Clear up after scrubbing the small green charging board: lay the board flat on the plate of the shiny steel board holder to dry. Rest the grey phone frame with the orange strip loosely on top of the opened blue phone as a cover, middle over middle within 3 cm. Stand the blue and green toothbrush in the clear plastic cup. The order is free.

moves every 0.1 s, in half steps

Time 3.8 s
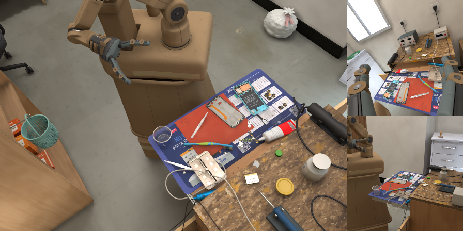C559 R453657392585507447449538423106t500437622i510562623m490562623e443620439

R501500498
hold
R503500499
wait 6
R505500496499498502500
R521504490493492510500t500506500i500494500m500494500
R541508487484482520500t500512500i500489500m500489500
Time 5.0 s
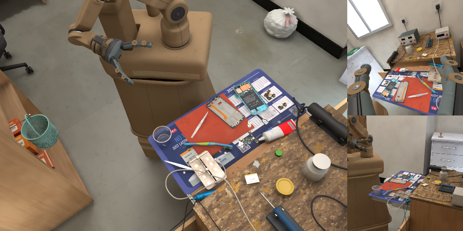C559 R456658391587509451451532419104t500440623i510559624m490559624e444620438

R557510481476474527500t500511500i500489500m500489500
R566512478473470532500t500509499i500490499m500490499
R574514481469466534500t500507499i500492499m500492499
R580516482465462537500t500506500i500496500m500496500
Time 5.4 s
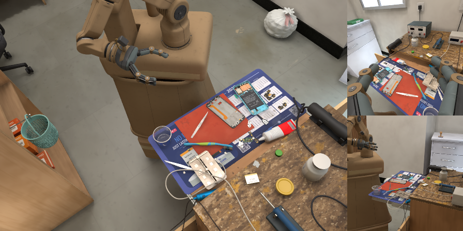C559 R471661387593523470468502405079t500452622i510546623m490546623e451617433

R582518486462460537500t500500501i500498500m500498500
R581520492463458535500t500510501i500488500m500488500
R577522497463458533500t500500499i500498500m500498500
R577524502461456532500t500504499i500496500m500496500
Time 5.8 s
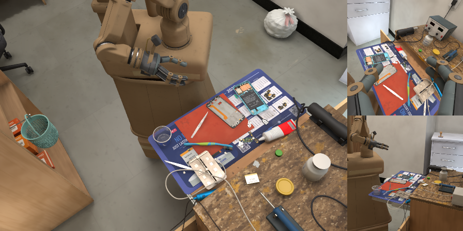C559 R488666386591541490503470405069t500457623i510540623m490540623e461614429

R574526505462456530500t500498499i500504500m500504500
R571526510462454530500t500499500
R566528514463454528500
R564530517463454528500i500502500m500502500
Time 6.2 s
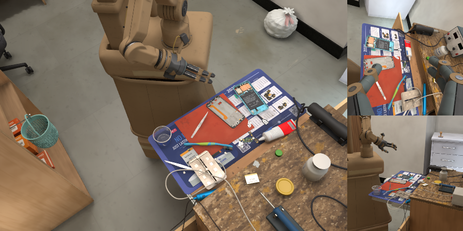C559 R503672389580560506543451424073t500456622i510543623m490543623e470612429

R558530521463452528500
R553530522465452527500
R546532522465452527500
R539532525465452527500
